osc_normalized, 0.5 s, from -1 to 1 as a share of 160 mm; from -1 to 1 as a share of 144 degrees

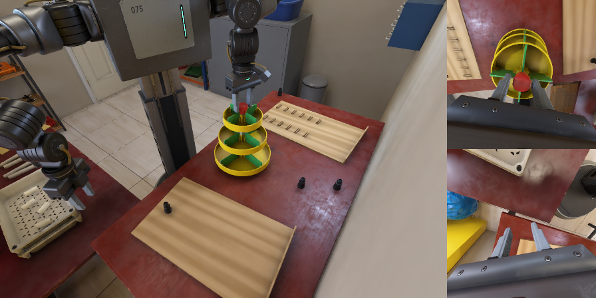R 385 -405 140, 0 0 -100, -81 59 0, 40. L 380 156 262, 0 0 -100, 4 -100 0, 44. Base. Camera 938 -217 679, -65 34 -68, 50 87 -5

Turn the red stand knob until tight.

[0.000, 0.000, 0.000, 0.000, 0.000, 0.000, 0.27, -0.002, -0.003, 0.002, 0.000, 0.000, 0.089, 0.18, 0.000, 0.000, 0.000]
